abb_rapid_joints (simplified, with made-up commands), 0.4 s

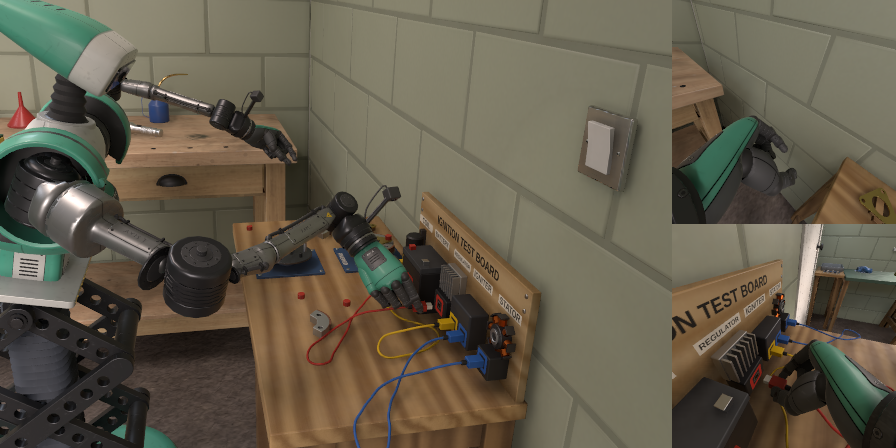R joints 78 37 -68 84 19 -97 137, 688 -285 52, 57 -3 -82, 2 -100 5, 5, tips 18 33 124, 15 60 125, 6 46 62, -10 43 55, -22 42 51. L joints 28 105 -23 122 46 -43 130, 560 410 142, 61 -36 -71, -50 -86 0, 15, tips 14 -26 124, 15 -68 125, 7 -43 74, -10 -41 66, -22 -39 60. Torso joints 180. Base. Camera 311 -1246 598, 21 91 -36, 98 -21 3
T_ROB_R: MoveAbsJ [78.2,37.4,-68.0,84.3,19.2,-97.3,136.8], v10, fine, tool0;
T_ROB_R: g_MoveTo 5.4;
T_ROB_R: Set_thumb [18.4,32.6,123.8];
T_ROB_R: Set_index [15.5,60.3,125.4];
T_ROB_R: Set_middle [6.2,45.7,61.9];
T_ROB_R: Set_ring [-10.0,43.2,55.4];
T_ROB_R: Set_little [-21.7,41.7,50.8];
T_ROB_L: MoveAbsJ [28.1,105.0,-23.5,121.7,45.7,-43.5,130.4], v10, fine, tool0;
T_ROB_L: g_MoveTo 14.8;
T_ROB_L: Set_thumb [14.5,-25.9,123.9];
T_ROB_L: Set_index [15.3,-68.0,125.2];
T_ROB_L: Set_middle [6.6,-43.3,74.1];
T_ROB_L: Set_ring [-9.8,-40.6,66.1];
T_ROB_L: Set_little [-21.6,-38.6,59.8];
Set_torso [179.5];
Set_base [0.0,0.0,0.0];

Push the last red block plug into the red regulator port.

T_ROB_R: MoveAbsJ [78.4,36.1,-68.8,82.7,17.5,-97.5,137.5], v20, fine, tool0;
T_ROB_R: g_MoveTo 0.0;
T_ROB_R: Set_thumb [17.6,44.5,120.2];
T_ROB_R: Set_index [17.3,46.8,120.6];
T_ROB_R: Set_middle [6.2,45.8,61.9];
T_ROB_R: Set_ring [-10.2,42.7,55.7];
T_ROB_R: Set_little [-21.0,40.9,51.6];
T_ROB_L: MoveAbsJ [28.0,104.9,-23.5,121.6,45.7,-43.5,130.3], v10, fine, tool0;
T_ROB_L: g_MoveTo 15.2;
T_ROB_L: Set_thumb [13.7,-25.8,123.8];
T_ROB_L: Set_index [15.2,-67.7,125.1];
T_ROB_L: Set_middle [6.5,-43.6,73.7];
T_ROB_L: Set_little [-21.4,-38.6,59.9];
